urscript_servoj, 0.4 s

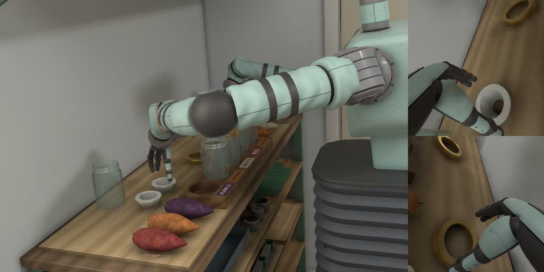R joints 40 51 -13 76 105 -89 -15, 565 -343 58, 0 0 -100, 64 76 0, 81, tips 13 -10 103, 18 88 105, 3 89 106. L joints 75 60 -76 94 89 -48 27, 567 160 64, 0 0 -100, -76 65 0, 81, tips 13 8 104, 18 -86 105, 3 -86 105. Torso joints 257. Base. Camera -17 1247 539, 37 -88 -30, -93 -36 -9
servoj([0.7048, 0.8939, -0.2301, 1.3300, 1.8257, -1.5607, -0.2542]) # right
rq_move(0) # right
set_thumb([0.013, -0.010, 0.103]) # right
set_index([0.018, 0.088, 0.105]) # right
set_middle([0.003, 0.089, 0.106]) # right
servoj([1.3006, 1.0399, -1.3182, 1.6339, 1.5535, -0.8352, 0.4680]) # left
rq_move(0) # left
set_thumb([0.013, 0.008, 0.104]) # left
set_index([0.018, -0.086, 0.105]) # left
set_middle([0.003, -0.086, 0.105]) # left
set_torso([0.257])
set_base([0.000, 0.000, 0.0000])

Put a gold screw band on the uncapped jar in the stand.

servoj([0.7044, 0.8943, -0.2299, 1.3309, 1.8259, -1.5607, -0.2539]) # right
rq_move(1) # right
set_thumb([0.012, -0.010, 0.104]) # right
set_index([0.018, 0.089, 0.104]) # right
set_middle([0.003, 0.090, 0.106]) # right
servoj([1.2604, 1.0124, -1.3246, 1.6084, 1.5024, -0.7981, 0.4603]) # left
rq_move(54) # left
set_thumb([0.013, -0.004, 0.104]) # left
set_index([0.018, -0.077, 0.105]) # left
set_middle([0.003, -0.076, 0.105]) # left
set_base([0.000, 0.000, 0.0001])
